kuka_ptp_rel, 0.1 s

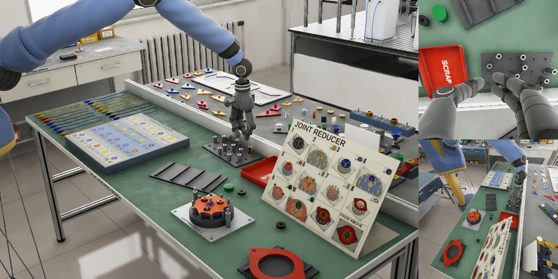R joints -27 121 -22 83 -40 33 52, 538 -940 126, -1 0 -100, 67 74 -1, 15, tips 0 -20 177, 15 18 178, -15 18 178. Torso joints 692. Base. Camera -1157 -1422 905, 85 32 -41, 32 -94 -6

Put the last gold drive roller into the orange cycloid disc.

PTP_REL {A1 -3.00, A2 -0.60, A3 4.02, A4 -2.10, A5 -1.56, A6 -0.12, A7 -3.60}
